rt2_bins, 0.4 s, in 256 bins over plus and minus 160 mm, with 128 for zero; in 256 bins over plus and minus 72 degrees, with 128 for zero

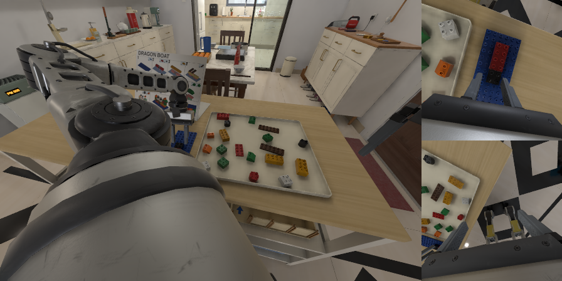R 402 27 263, 0 0 -100, 0 -100 0, 110. L 162 492 47, -21 -29 -93, -81 58 0, 42. Base. Head 62 44. Camera 79 72 447, 34 63 -70, 88 -47 0

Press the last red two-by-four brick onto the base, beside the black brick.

0 128 128 128 128 128 128 0 200 152 135 138 121 180 159 128 128 128 128 128
